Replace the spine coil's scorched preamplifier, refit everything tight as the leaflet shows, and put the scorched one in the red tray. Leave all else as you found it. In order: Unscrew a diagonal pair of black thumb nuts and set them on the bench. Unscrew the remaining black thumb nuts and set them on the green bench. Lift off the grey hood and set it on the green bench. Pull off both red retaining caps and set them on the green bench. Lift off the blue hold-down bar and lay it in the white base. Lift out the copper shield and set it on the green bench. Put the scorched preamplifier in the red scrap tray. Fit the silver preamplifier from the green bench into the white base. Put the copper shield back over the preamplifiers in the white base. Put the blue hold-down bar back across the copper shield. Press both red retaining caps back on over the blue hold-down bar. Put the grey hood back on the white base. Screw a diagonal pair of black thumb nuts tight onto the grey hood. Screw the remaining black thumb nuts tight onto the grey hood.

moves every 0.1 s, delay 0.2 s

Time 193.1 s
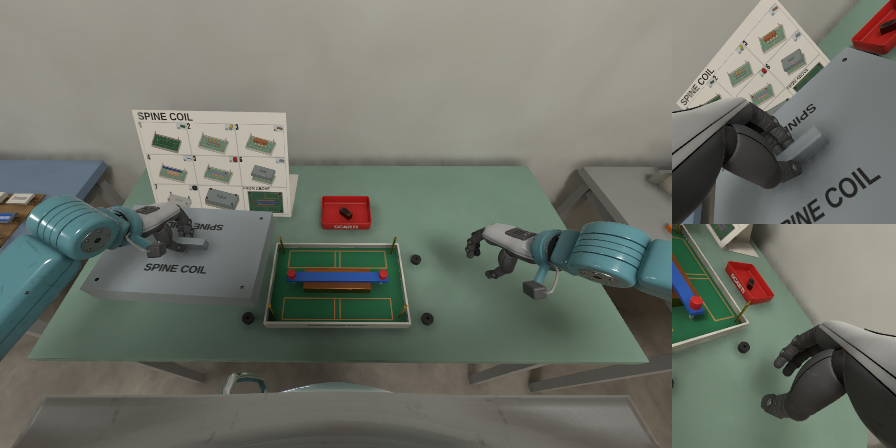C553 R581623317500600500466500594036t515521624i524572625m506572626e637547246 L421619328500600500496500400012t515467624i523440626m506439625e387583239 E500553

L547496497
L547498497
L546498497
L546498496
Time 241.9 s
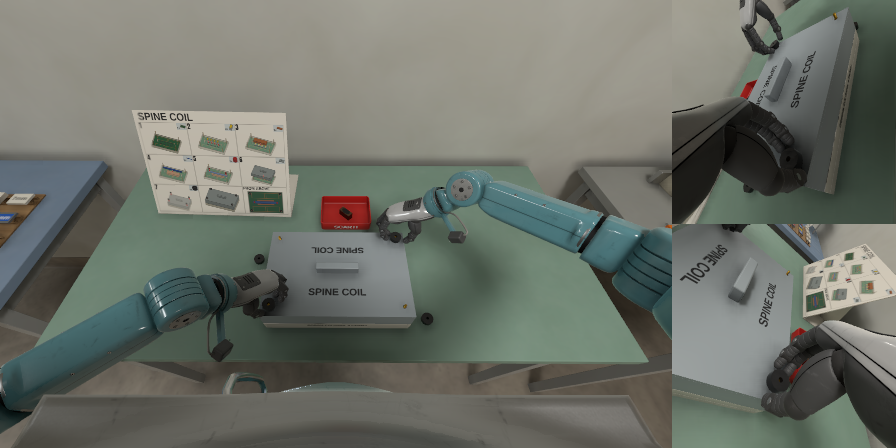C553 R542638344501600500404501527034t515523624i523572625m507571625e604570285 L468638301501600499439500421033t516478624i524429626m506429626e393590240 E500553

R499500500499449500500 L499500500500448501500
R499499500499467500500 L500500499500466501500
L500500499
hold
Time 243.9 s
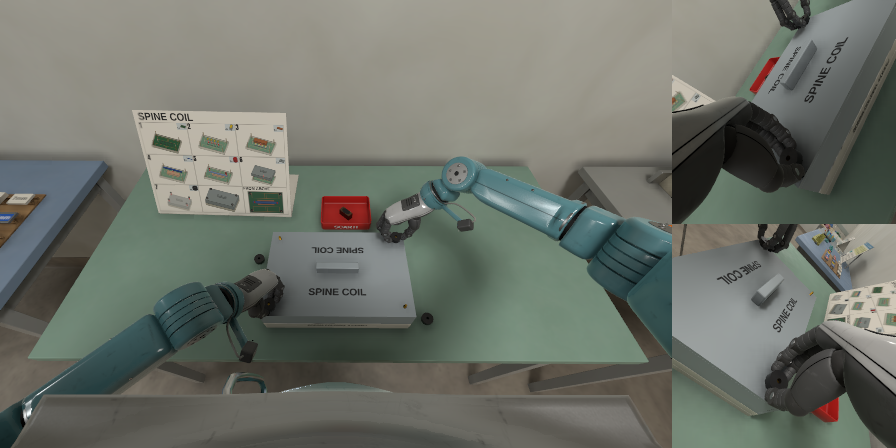C553 R541638344502600500401502514019t515530624i524564625m506564625e599570288 L467638301499600500449500414019t516471624i523437625m506436625e399595235 E500553

R500500499501542501500 L500500500499541499500
R500500499501543501500e503520481 L500500500499542499500
R500500500501544500500 L500500500499545500500
R500500500501547500500 L500500500500547500500
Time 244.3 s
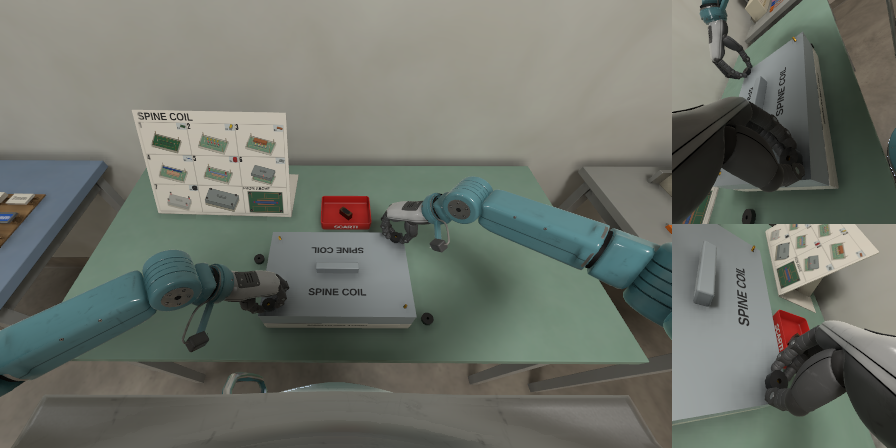C553 R541638344501600499428501569019t515530624i524564625m506564625e608572280 L467638301499600500409499460019t517471624i523438625m506436625e388582249 E500553

R500500500501552500500 L500500500500552499500
R500500500501557500500 L500501500499556499500t498486496
R500500501501559500500e455526503 L501500500499558500500
R500500501501559499500 L501500500499558500500
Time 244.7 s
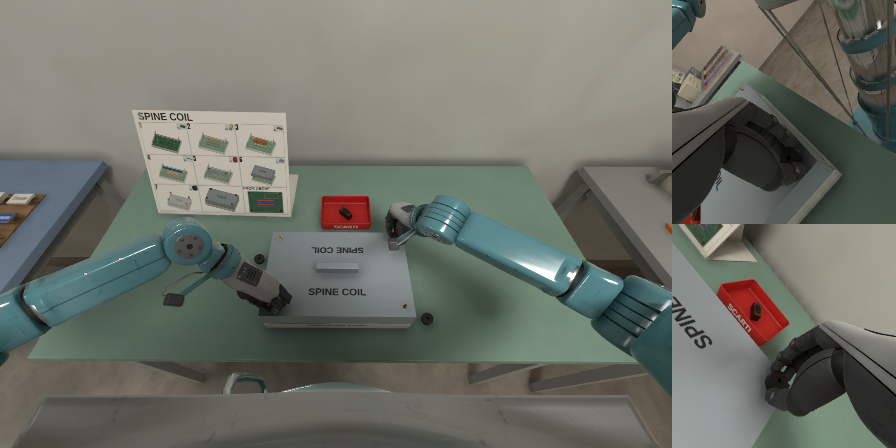C553 R541638344500600499490501599019t514530624i525563625m506564625e603583274 L467638301500600500404500529018t518470624i523437625m506437625e391579263 E500553

R501500500500558499500t505514496i498492497 L501500500499558500500t495486496m500506498
R500500499500552499500 L501500500500552501500
R499500499500531499500t509514496i498493498m500494498 L501500501500531501500t491487496i500507498
hold
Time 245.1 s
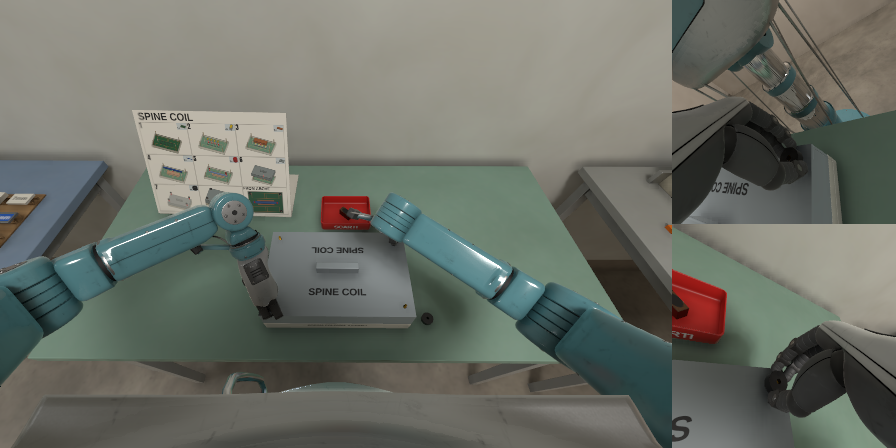C553 R541638344499600500566501575018t510529624i524562625m506563625e583592276 L467638301500600500456501590017t522470624i523437625m506438625e405579279 E500553

R500499499500502499500t512514496 Lt488488495i499508497m501504498
hold
R500500500t511512497
R500500500500499500500t504506499i499497499m500497499
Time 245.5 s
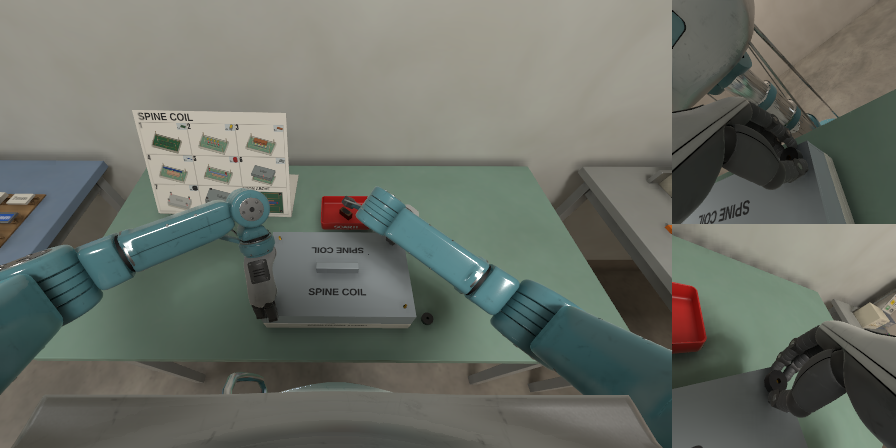C553 R541638344501600500578499562018t511530623i524563625m506563625e574593277 L467638301500600499472501596016t523469624i524437625m505438625e410578283 E500553

R500499500499497500500t499500500i500501500m500501500
R500499500499494500500t499499500e508497502
R500500500500489500500t500498500i500501500m500502500
R500500501500475500500t501498500i500502500m500502500
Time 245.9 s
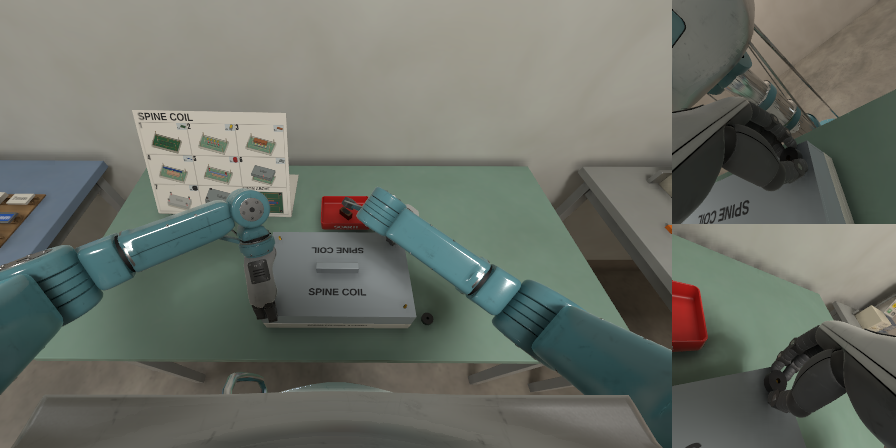C553 R541638344501600500576500565021t510529624i525564625m506565625e575593277 L467638301500600499471501596017t523469623i524437625m506438625e410578283 E500553

R500500501500458500500t501496500i500504500m500504500
R501501500499448500500t502495500i500506500m500505500
R501501499499446501500t503496501e551480493
R501500499500461501500t504498501i499503500
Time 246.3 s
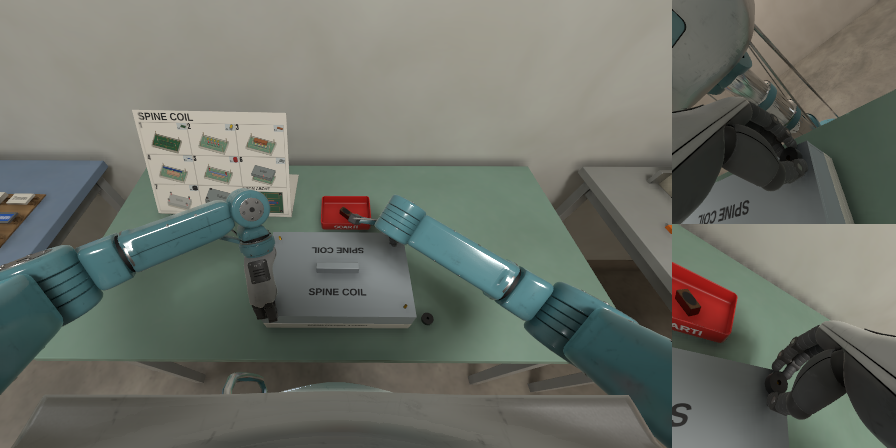C553 R541638344501600500541499591027t510526624i525567626m506568625e585591276 L467638301500600499471501596017t522469623i524437625m506438625e410578283 E500553

R501499500500482501500
Rt502500500m500501500
Lt487488496i499506498
hold
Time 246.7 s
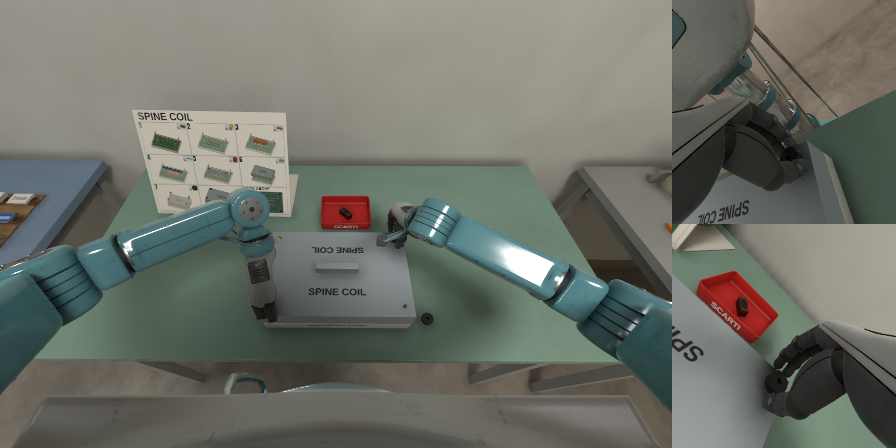C553 R541638344501600500496500600034t514523625i524571626m506571625e600585274 L467638301500600499471501596017t522469623i524437625m506438625e410578283 E500553

hold
Rt500501500i500498500m500499500
R500500499500501500500t500505500i500495500m500495500
R500500499500502500500i500495500
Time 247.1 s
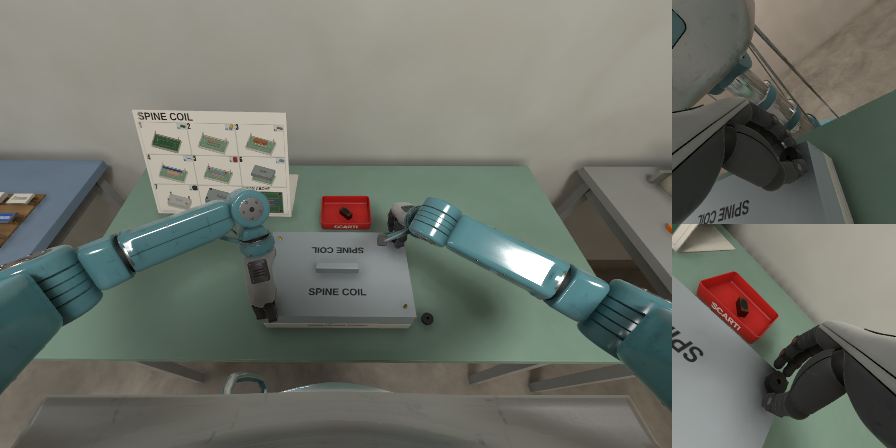C553 R541638344501600500497500600034t515523624i524571626m506571625e600585274 L467638301500600499471501596017t522469623i524437625m506437625e410578283 E500553

R500500500500502500500t500505500i500494500m500495500
R500500500500503500500t500505500i500494500m500495500
R500500500500504500500t500502500i500494500m500495500
R500500500500507500500t500501500i500498500m500499500
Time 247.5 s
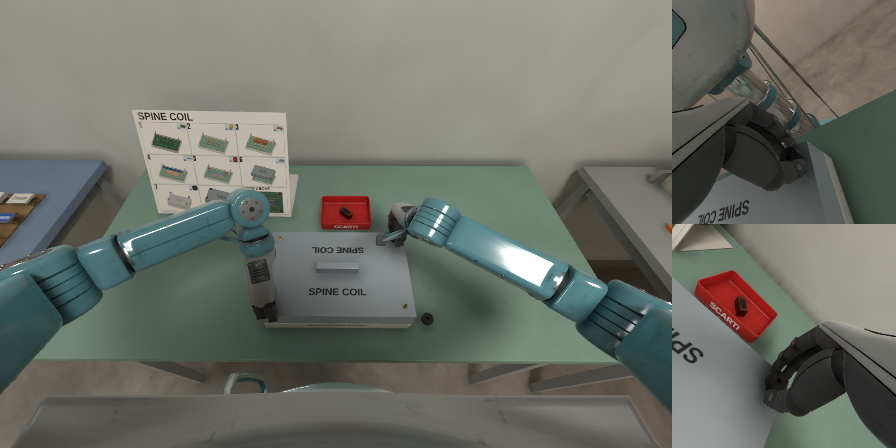C553 R541638344501600500499500600024t515527625i524565626m506566625e599586274 L467638301500600499471501596017t522469623i524437625m506437625e410578283 E500553

R500501500500513500500t501507498i499496498m500497498
R500501500500529500500t502514496i499494497m500495497
R501501500500545500500t502517495i499492497m500492497
R501500500500553500500t502513496i499494498m500493497e450513510
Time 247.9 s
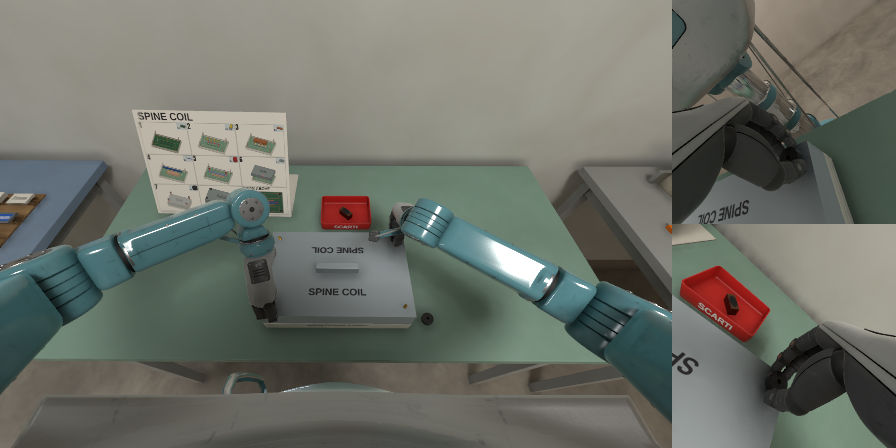C553 R541638344500600500515500599021t515528624i524563626m506565625e597587274 L467638301500600499471501596017t522469623i524437625m506437625e410578283 E500553

R502500499500552499500t505513496m499491497
R502499499500534499500t508513496i498494498m499490496
hold
R503500498500503499500t510513497
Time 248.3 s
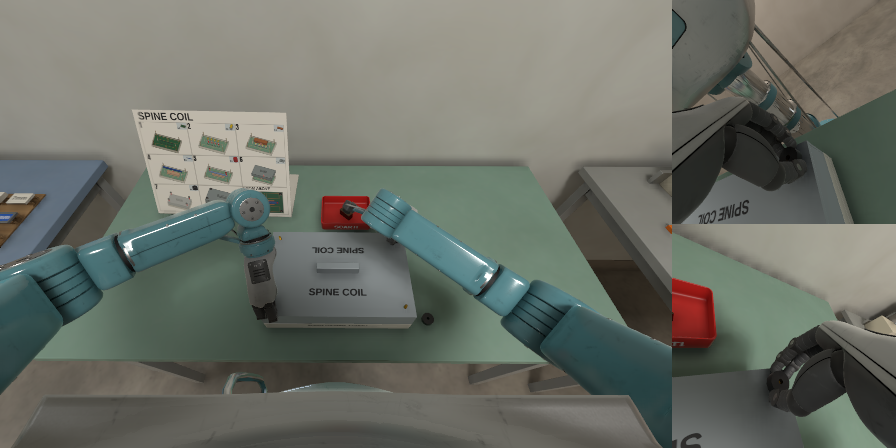C553 R541638344499600500575501566018t510531623i525562625m506566626e578593277 L467638301500600499471501596017t522469623i524437625m506437625e410578283 E500553

hold
hold
Rt505506498i498497499m500495498 Lt494494498i500503499m501503499
Rt499500500i500499500m500499500 Lt500501500i500501500m500501500
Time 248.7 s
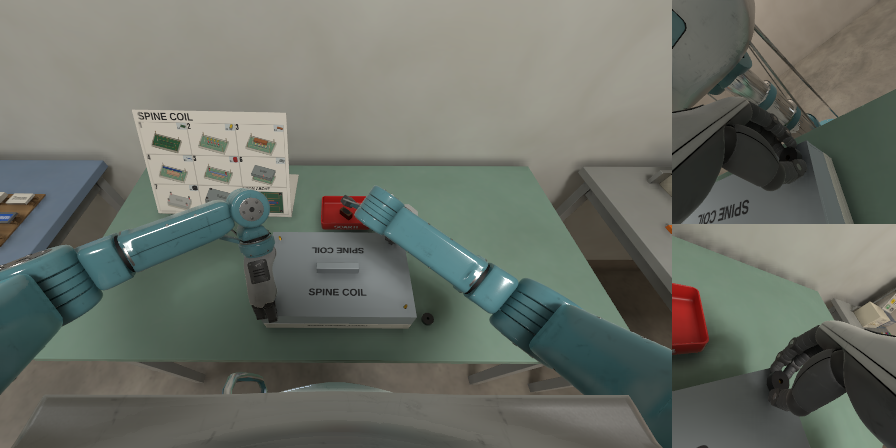C553 R541638344500600500579500562018t511531623i525562625m506566626e574593277 L467638301500600499471501596017t522469623i524437625m506437625e410578283 E500553

Rt500499500i500501500m500501500 Li500499500m500499500
Rt500498500i500502500m500501500 Lt499502500i500498500m500498500
Rt501498500i499503500m500502500 Lt498502500i500498500m500497500
Rt500497500i499502500m500503500 L501500500500501500500t498503500i500497500m500497500
Rt502494501i499507500m500505500 Lt495506500i499495500m500494500
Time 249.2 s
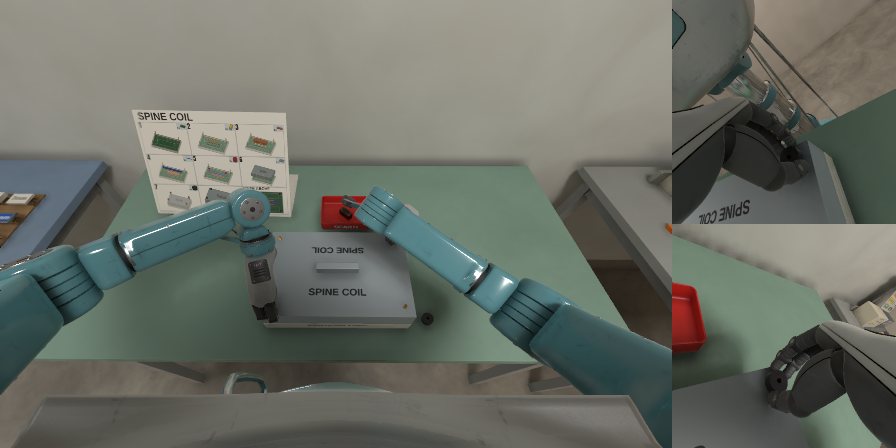C553 R541638344500600500579500561022t510529624i526565625m506567626e574593278 L467638301500600500472500596020t523471623i524435625m506436625e410578283 E500553

Rt503494501i499507500m500503500 Lt493507501i499495500
Rt504496500i499505500 Lt494506501
Rt503498500 Lt496502500m501498500
hold
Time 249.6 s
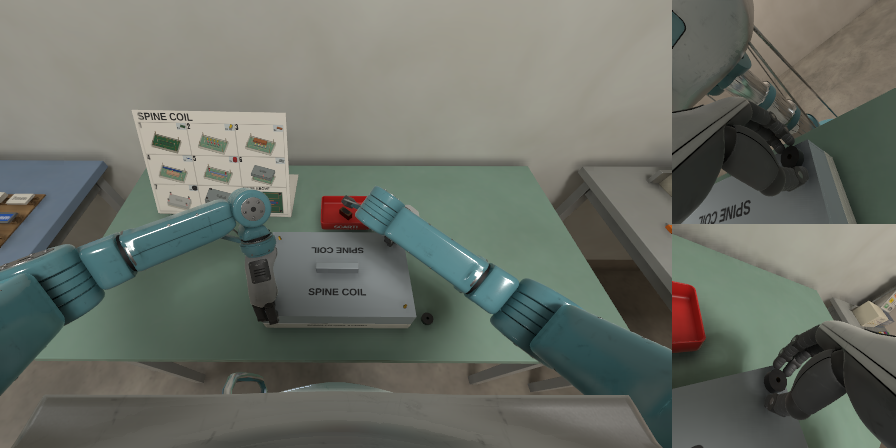C553 R541638344500600500579500561034t512523624i525572625m506572626e574593278 L467638301500600500473500596033t518478624i524429625m506429625e410578283 E500553

Lt499499500
R500493500500499500500 L499494501500498500500
R501481498500498500500 L498482503500493500500
R504476491500494500500 L497477508500483500500
R508482479500488500500 L494483514500470500500
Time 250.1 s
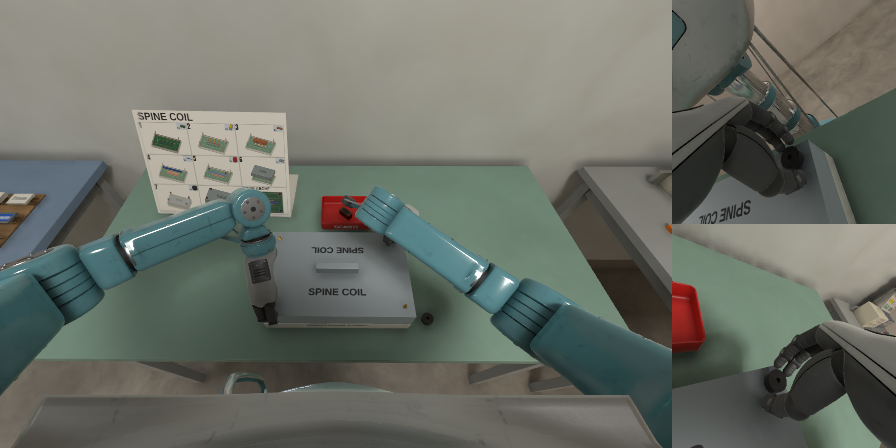C553 R541637344500600500579500562035t515522624i524572625m506572626e575593278 L467637301500600499472500596035t515478624i524428625m507428625e410578283 E500553

R512493468500482500500e540502480 L492491519500460500500
R516502459500477500500e550500471 L491497522500455500500
R518509455499474500500e554496465 L490500523501452500500
R518512454499473500500e554491462 L490502523501451500500
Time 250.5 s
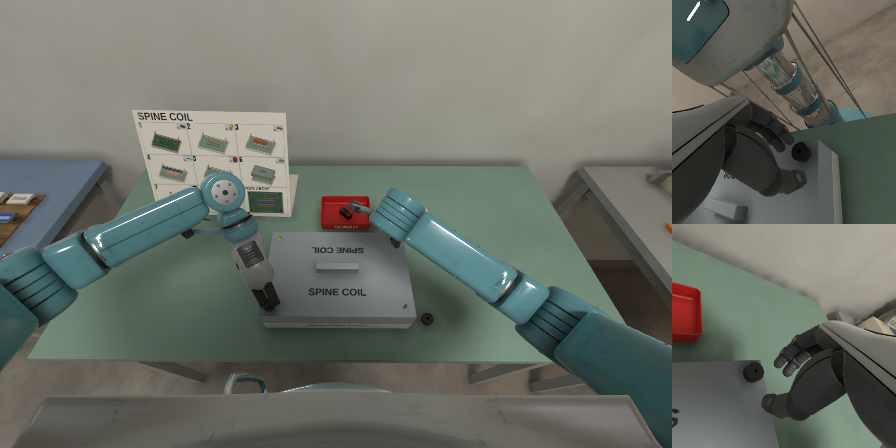C553 R544630336500600501568499574035t515522624i524572625m506572626e585593273 L465630306500600500437500578035t515478624i524428625m507428625e403576280 E500553

R517517455499474500500e550485462 L490503523501452500500
R516524457499475500500e545481463 L490504523500452500500
R515531461499477500500 L490505523500451500500
R513535466499480500500 L490505523501451500500
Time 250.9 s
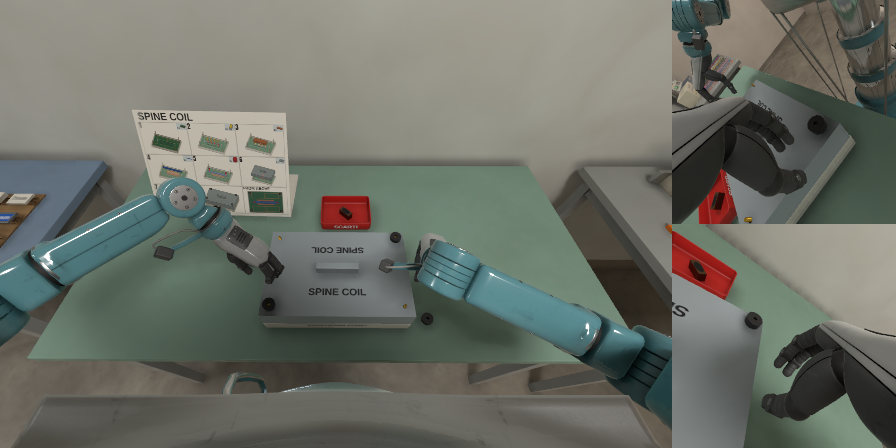C553 R552634317501600500535499594035t515522624i524572625m506572626e607589258 L461630316499600500402499519035t515478624i524428625m507428625e393575270 E500553

R510532472500484501500 L490505524501452500500
R508525480500489501500 L491505524501452500500
R505515488500494500500 L491505523501452501500
R502507495 L491504523501451501500
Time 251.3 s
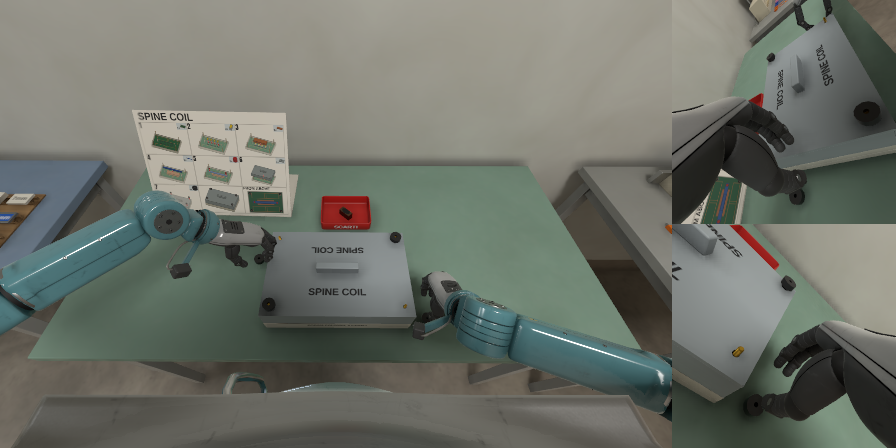C553 R557648302501600500506500600035t515522624i524572625m506572626e620583246 L456632326500600499413499451035t515478624i524428625m507428625e388576263 E500553

L491507523501453501500
L492511521502456501500
L494521516501466501500
L496534510501479501500
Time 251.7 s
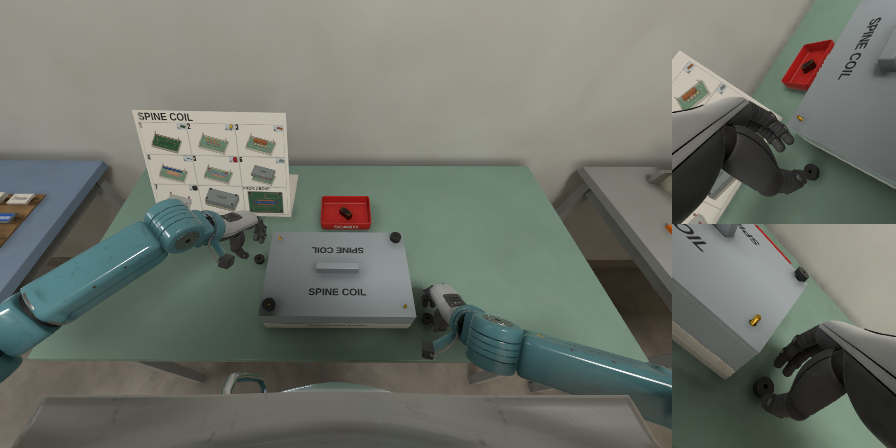C553 R558652299501600500501500600035t515522624i524572625m506572626e621581243 L453634335500600499457499410035t515478624i524428625m507428625e394584260 E500553

L498539504501490501500
L500534500
L500522499
L501510500500500501500
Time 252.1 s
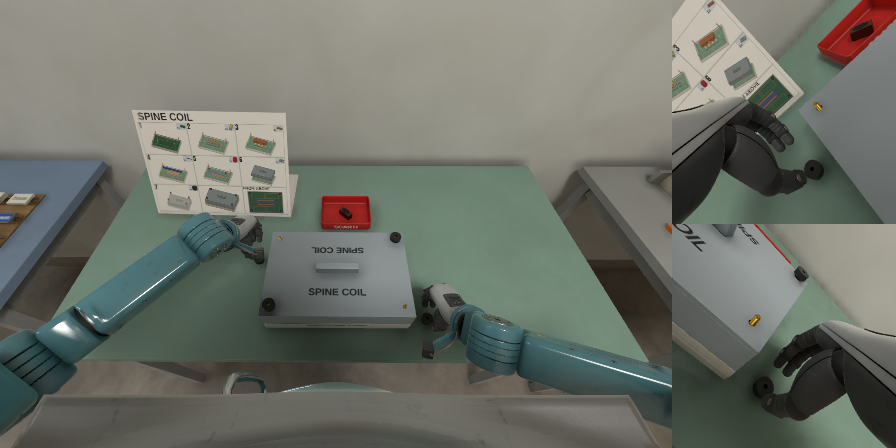C553 R558652299501600500501500600035t515522624i524572625m506572626e621581243 L450646341501600500499500400035t515478624i524428625m507428625e404593259 E500553

L500503500
hold
hold
R500509500 L499509499
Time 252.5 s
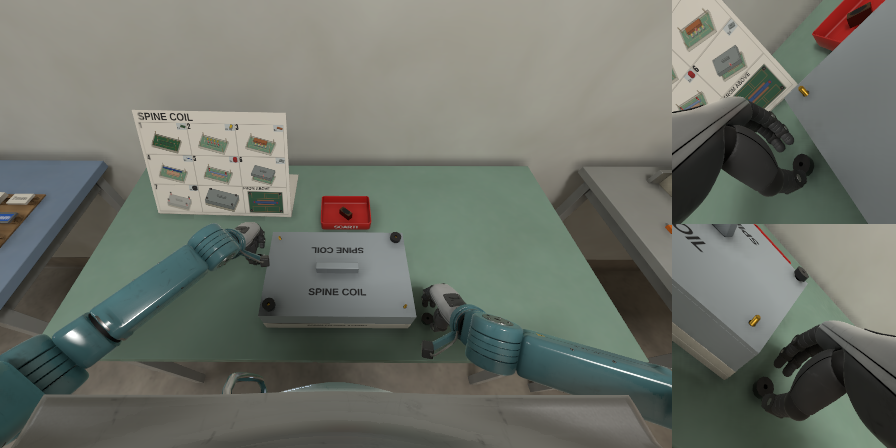C553 R558652299501600500501500600035t515522624i524572625m506572626e621581243 L451652341500600500500500400035t515478624i524428625m507428625e406594258 E500553

R500518500 L499517499
R499519500500499501500 L500518499
R499514500 L500513500
R500508500500500500500 L500508500
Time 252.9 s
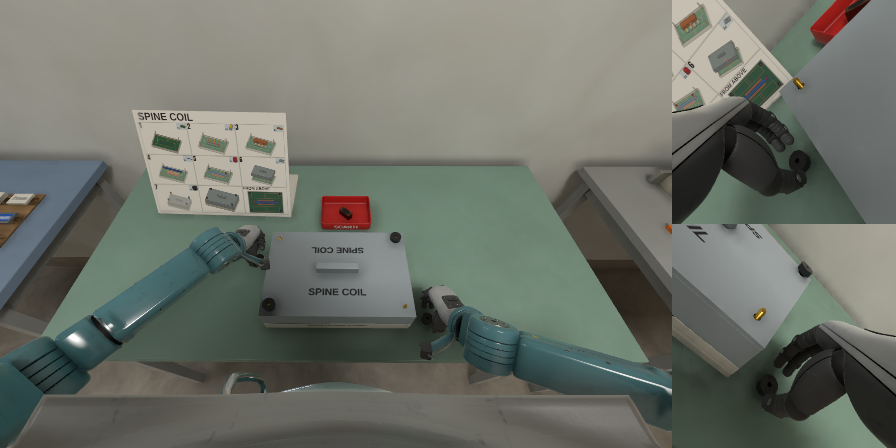C553 R558655299501600500501500600035t515522624i524572625m506572626e620583243 L450655340499600500500500400035t515478624i524428625m507428625e407595258 E500553

hold
hold
hold
Rt500505500i500495500m500494499 Lt500495500i500505500m500504500
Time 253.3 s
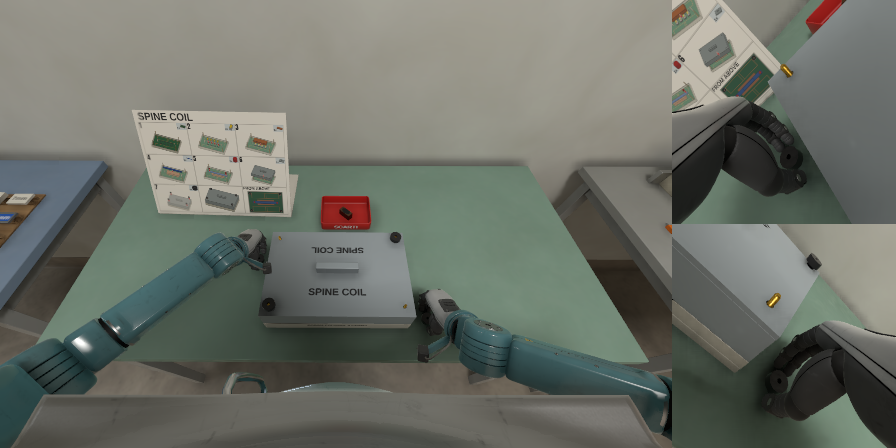C553 R558659299500600500500500600035t515522624i524572625m506572626e619584243 L450659340500600500499500400035t515478624i524428625m507428625e408596257 E500553

hold
Rt500505500m500494499 Li500505500m500504500
Rt500504500i500495500m500495500 Lt500496500i500505500m500504500
Rt500504500m500496500 Lt500496500i500505500m500504500
Rt500499500i500495500m500501500 Lt500496500i500505500m500504500
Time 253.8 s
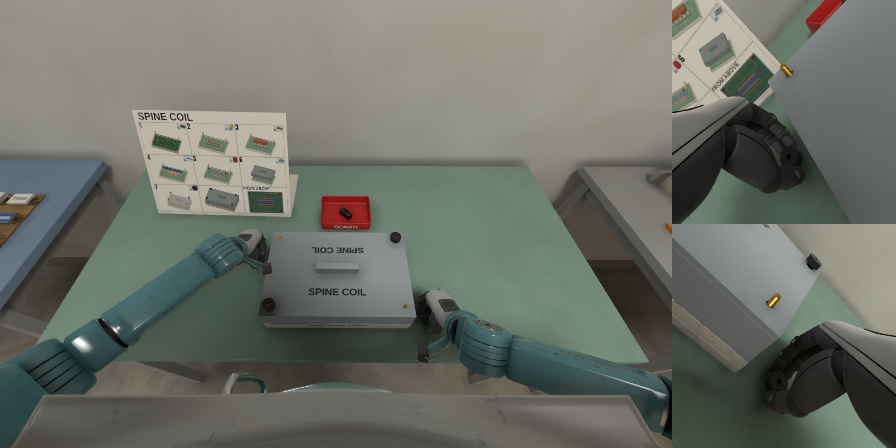C553 R558659299500600500500500600025t515527624i524567625m506566625e619584243 L450659340500600500499500400025t515473624i524434625m507432625e408596257 E500553

Rt500501500i499500500m500499500 Lt500501500i500499500m500505500
Rt501506498i499498499m500497499 Lt500497499i500502499m500501500
Rt501512497i499496498m500494498 Lt501491498i499505499m500502499
Rt501509498i500496499m500496499 Lt501487497i499506498m499502498
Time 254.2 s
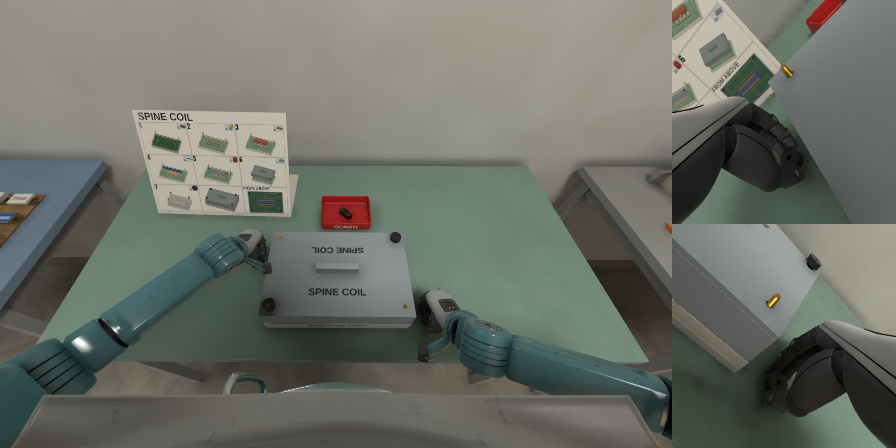C553 R558659299500600500500500600023t515526625i524564626m506565625e619584243 L450659340500600500500500400022t515473625i524436626m507436625e408596257 E500553

R500499500t501509498i499495499m500495498 L500499500m499503498
R500497500 L500497500i499507498m500504498
R500489500 L500491500m500504499
R500479500e507490505 L500482500
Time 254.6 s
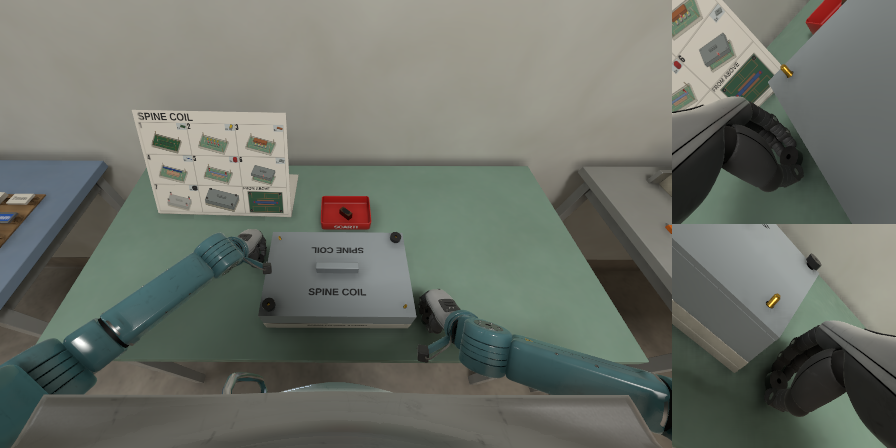C553 R558659299500600500500500600021t515529624i524564625m506564625e619584243 L450659340499600500500500400020t515471624i524436625m506436625e408596257 E500553

R500465500 L500470500
R500452501 L500458500t501489497
R499450500499495500500t501511498 L501453501500499500500t501488497i499508498m500505498
R497457500499486500500t501512497i500494498m500495498 L503455501500496500500t502486496
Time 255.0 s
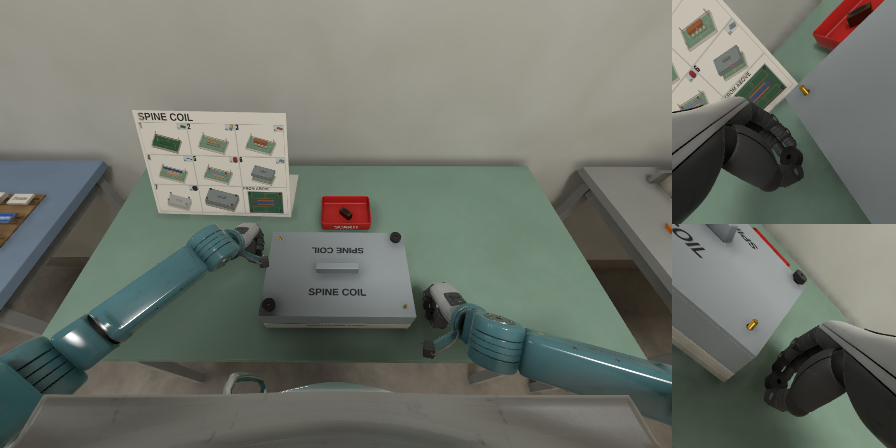C553 R558648299500600500500500600021t515529624i523564625m506563625e622581244 L450650340500600500500500400020t515471624i524436626m506436625e406594257 E500553

R495471500500473500500t501513496m500494498 L508466502499488500500i499509498m500506498
R492484501500460500500t501513496 L515479504499477500500
R490493500499453500500 L521490506500469500500t502486496
R490497501499452501500 L524497506500464500500i498509497e551513520
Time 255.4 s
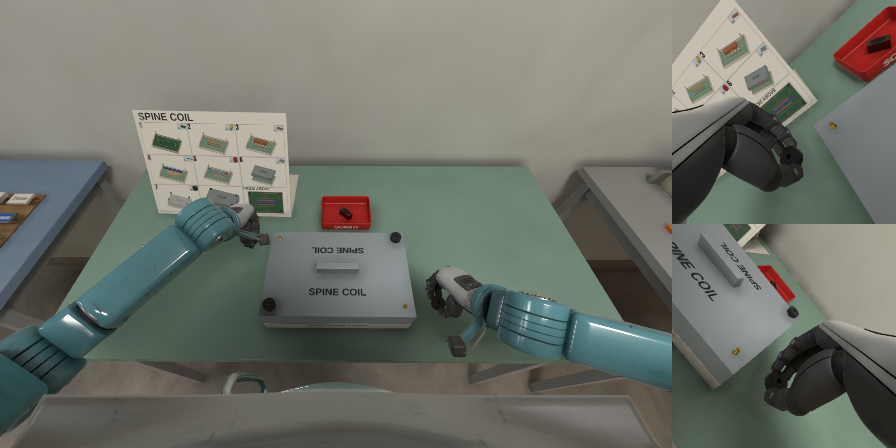C553 R557632299501600500473500596020t515529624i524564625m507564625e628570246 L453633341500600500512500401019t515471624i524436626m507436625e405592261 E500553

R491498501500453501500 L524501506500464501500
R491498502500456501500 L521502505500469501500
R491498502500458501500e495488527 L518501504501474501500
R491500501500457501500 L513501503501479501500
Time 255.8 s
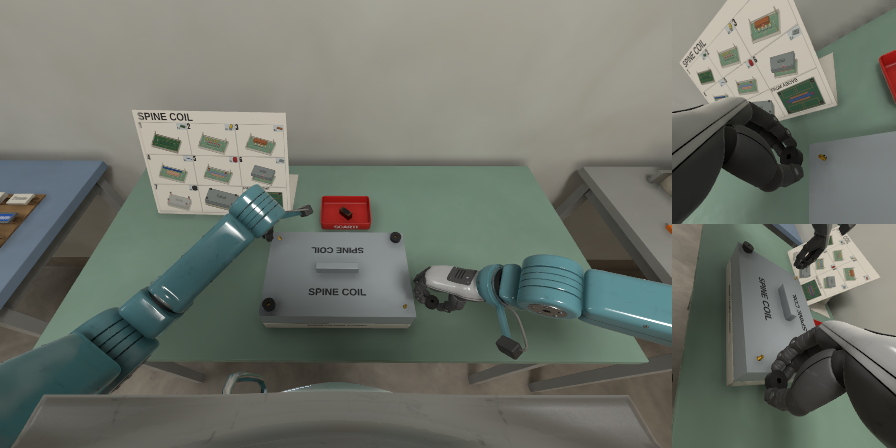C553 R552630299501600500418501557020t515529624i525564625m507564625e632560251 L462632343500600499557499418019t515471624i524436626m507436625e425597268 E500553

R491501501500456501500 L509501502500485500500
R490501501499454500500 L506501502500491500500
R489501501499451500500
R488502500500448500500
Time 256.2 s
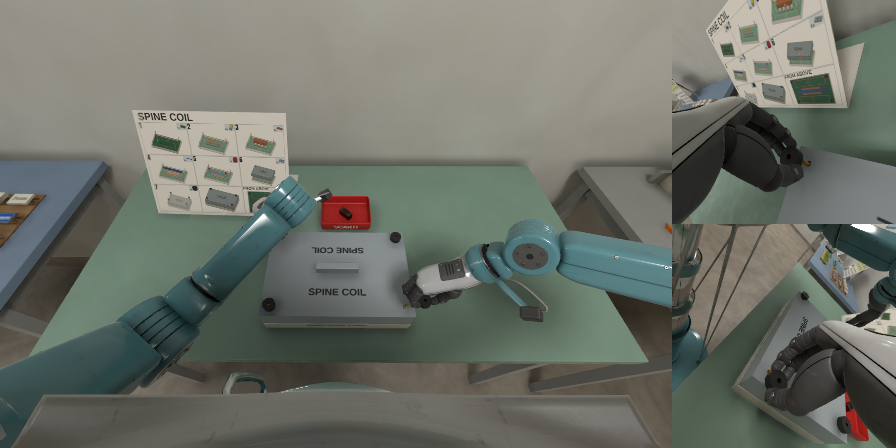C553 R549631300500600500400500499020t515529624i525564625m507564625e628558262 L467632344500600500578500437019t515471624i524436626m507436625e439597273 E500553

R488503500500448500500
R489503501500450500500
R490503501500453499500e461504535
R492502500500461499500
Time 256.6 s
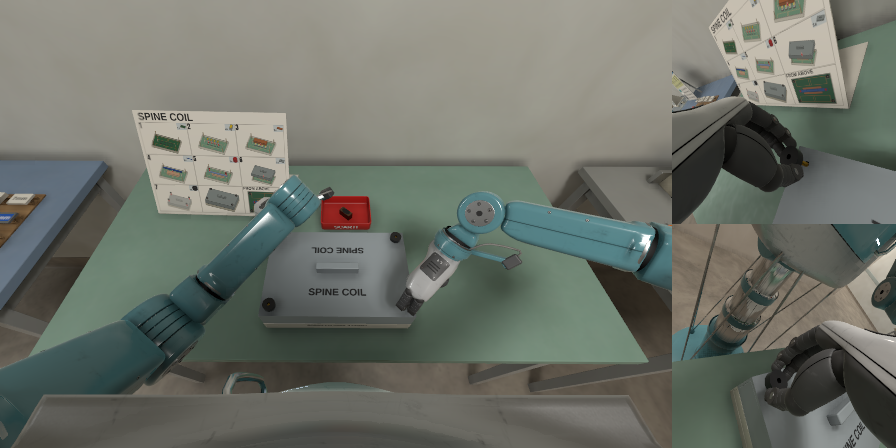C553 R544631300499600500427500432020t515529624i525564625m507564625e616563277 L467632344500600500579500438019t515471624i524436626m507436625e441597273 E500553

R494501500500473499500
R497501500500485499500
R499501500500494500500
R500500500500498500500
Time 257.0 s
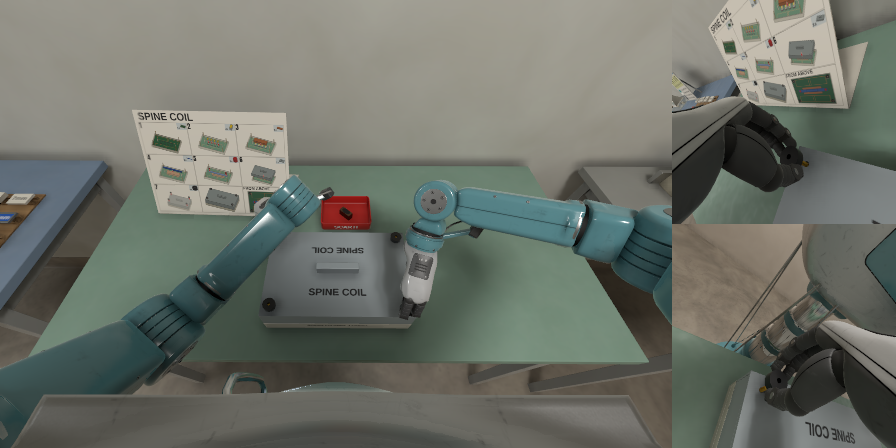C553 R541632300500600500468500405020t515529624i525564625m507564625e603564289 L467632344500600500578500438019t515471624i524436626m507436625e441597273 E500553

hold
hold
R500503501 L500502500
R500506501 L500505500
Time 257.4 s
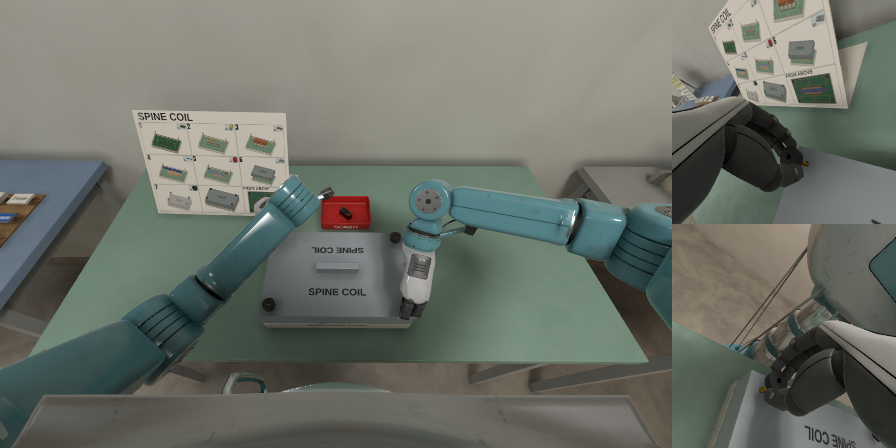C553 R541632300500600500472500404020t515529624i525564625m507564625e601565290 L467632344500600500578500438019t515471624i524436626m507436625e441597273 E500553

R500507501 L500506500
R500506500 L500505500
R500505500 L500504500
R500504500 L500504500
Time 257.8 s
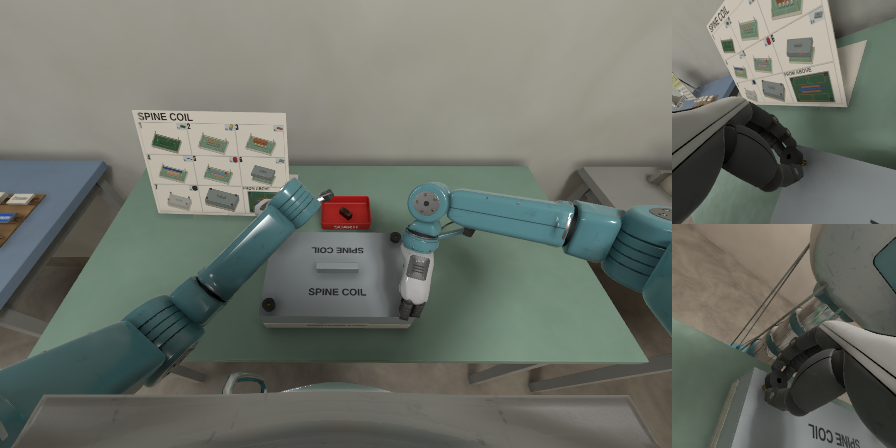C553 R541634300500600500472500404020t515529624i525564625m507564625e601565290 L467634344500600500578500438019t515471624i524436626m507436625e441597273 E500553

R500503500 L500504500
R500503500 L500504500
hold
Rm499493497
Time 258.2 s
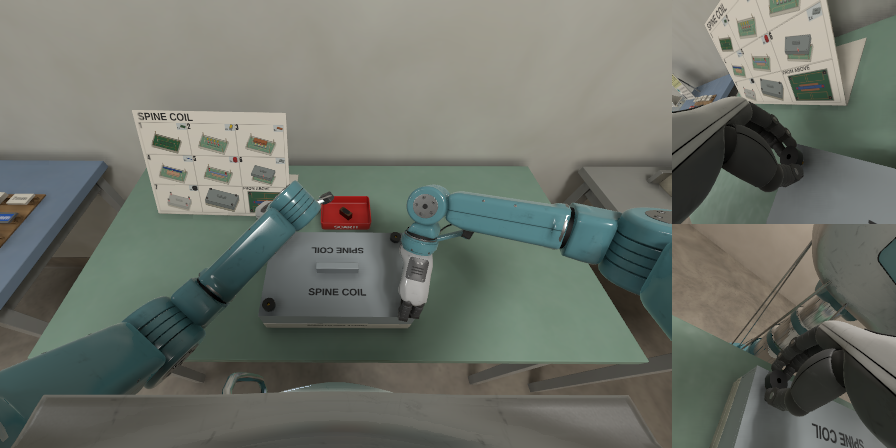C553 R541635300500600500472500404020t515529624i525564625m507564625e600566289 L467635344500600500578500438019t515471624i524436626m507436625e441598272 E500553

hold
hold
R500502500 L500501500
R500503500t501509498i499495499m500495498 L500503500t502485496i499510497
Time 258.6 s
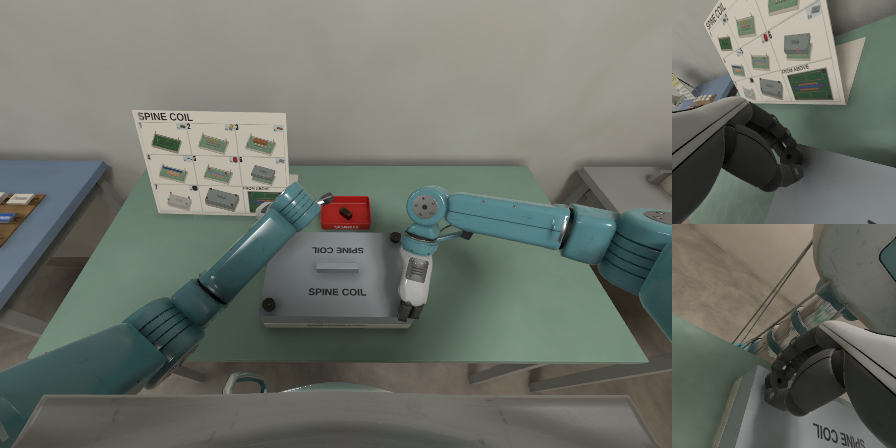C553 R541636300500600500472500404020t515529624i525564625m506563625e600566289 L467636344500600500578500438019t515471624i524436626m507436625e441598272 E500553

R500504500 L500504500
R500503500500501500500 L500504500500501500500
R500502500500508500500 L500502500500507500500
R500501500500518500500 L500501500500517500500
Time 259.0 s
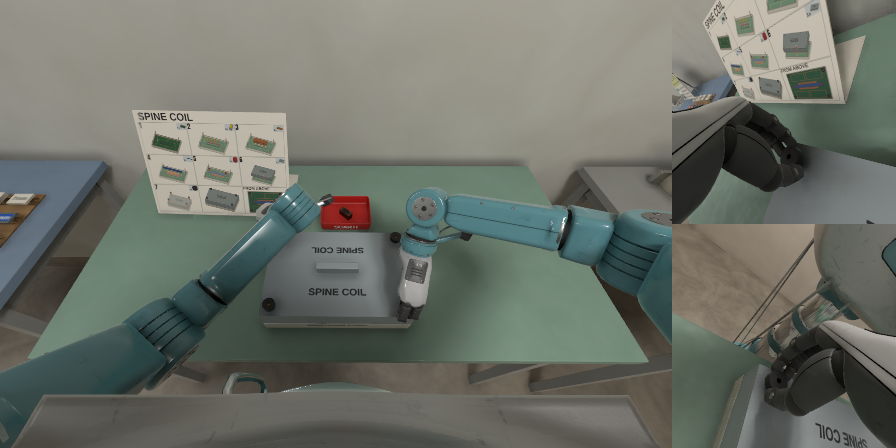C553 R541637300500600500471500404020t515529624i525564625m506563625e600567289 L467637344500600500578500438019t515471624i524437626m507436625e441598272 E500553

R500501500501534500500t501511497i498494498e524499483 L500501500500534500500e463500492
R500501500501548500500t501513496m500494498 L500501500499549499500
R500501500500556500500t501515496i498493498m500493498 L499501500499556499500
R501501500500558501500 L500501499500557499500
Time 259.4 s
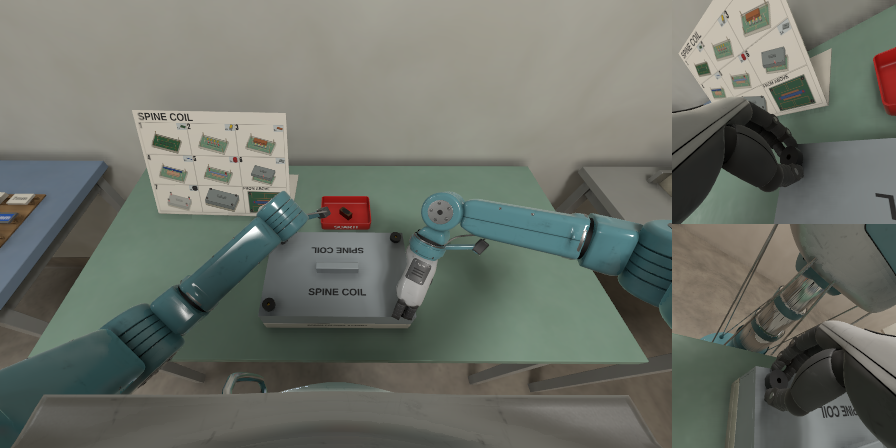C553 R541638300501600500440501420020t515529624i524564625m506563624e605567285 L467637345499600500552500415019t515471624i524437626m507437625e433598270 E500553

R501501500500555501500e531493468 L500501499500555500500
R501501500500552501500t502514496e524498468 L500501499499553500500
R500501500500549501500e516511463 L500502499499551499500
R500501499500548500500e508525456 L500502499499549499500
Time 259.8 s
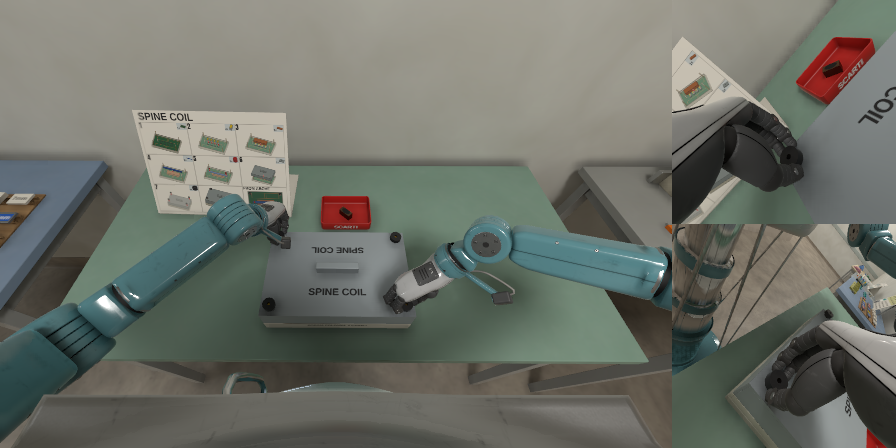C553 R541637300501600500401501488019t514529624i524564625m506563625e619565272 L467637345499600500475500403019t515471624i524436626m507436625e412592268 E500553

R500501499500548500500e500532455 L499502499499548499500
R500501499501548500500 L499502500499547499500
R500501499501547500500 L499502500499546500500
R500501500501550500500 L499502500499549500500
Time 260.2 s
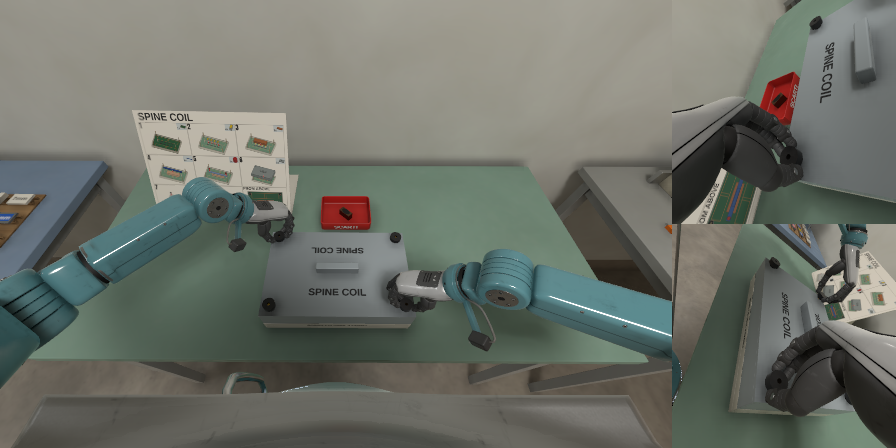C553 R541638300500600499416501554019t514529624i524564625m506563625e623574255 L467637345499600500418500443019t515471624i524437626m506436625e403581275 E500553

R500501500500553500500 L499502500499553500500
R500501500500553499500 L499501500499553500500
R500501500500551499500 L500502500499551500500
R500501499501543499500 L500501500499542500500
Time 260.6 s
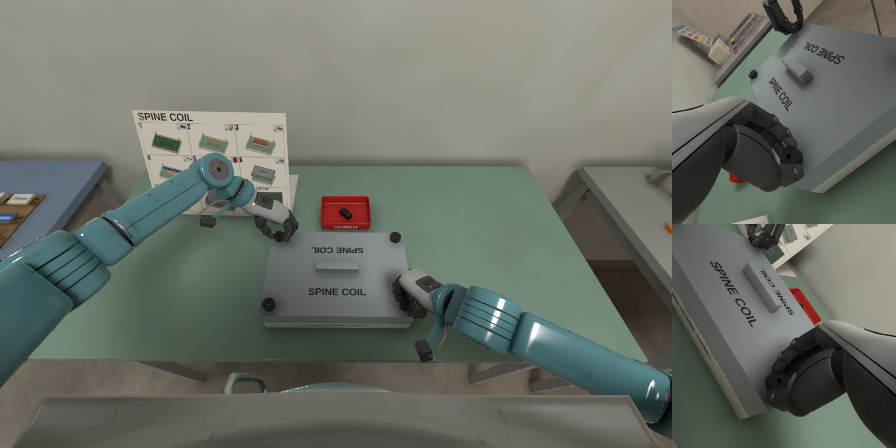C553 R541638300499600499473500596019t514529624i524564625m506563625e615588243 L467638345500600500401500511019t515471624i524437626m507437625e412576287 E500553

R500501499500524499500 L500501500500523500500
R500501500500508499500t504514496
L499501500500501501500
hold
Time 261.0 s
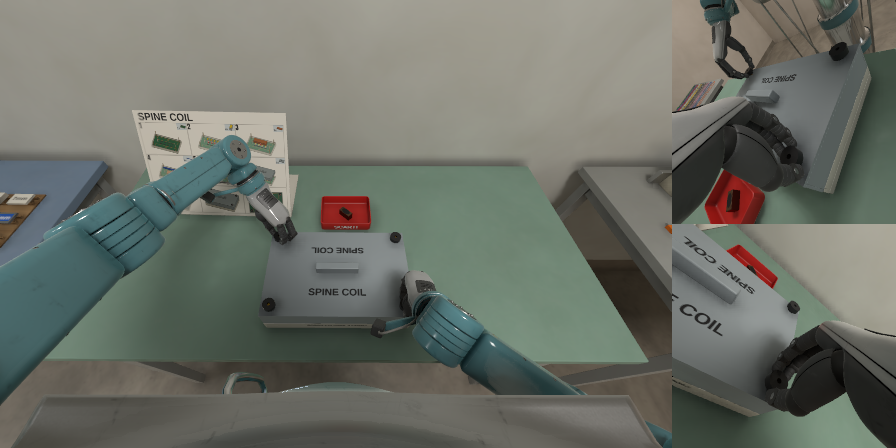C553 R541638300499600500521500598019t514529624i524564625m506563625e598601236 L467638345501600500416501555019t515471624i524437626m507437625e430570297 E500553

hold
R499500500499498500500t502512497i499494499m499495498 L500500499500498501500t502487496i498509497m500504498
R499500500500496500500t501505499i500498499m500498499 L500500499500495501500t501494499i499504499m500502499
R499500500500491500500t500499500i500500499m500501500 L500500499499491500500t500501500i500499500m500499500
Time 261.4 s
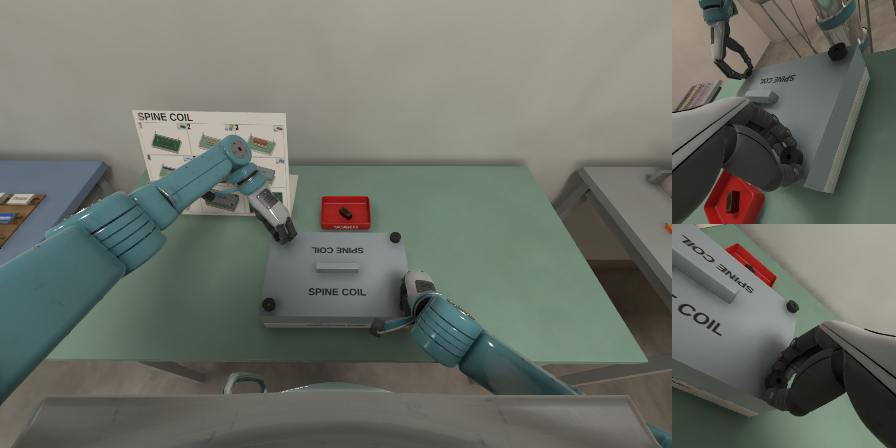C553 R541638300500600500521500598019t515529624i524564625m506563625e597601236 L467638345500600500417500555019t515471624i524437626m507437625e431569297 E500553

R499500500500485500500t500499500i500501500 L500500500500485500500
R499500500500468500500t500498500i500502500m500502500e536477513 L500501500500469500500t501501500i500498500m500498500e462511481
R499500500500452500500t500498500i500502500m500502500 L499501500500453500500t501501500i500497500m500498500
R500500500500447500500t500496500i500504500m501505500 L499501499500446500500t501504500i500495500m500495500
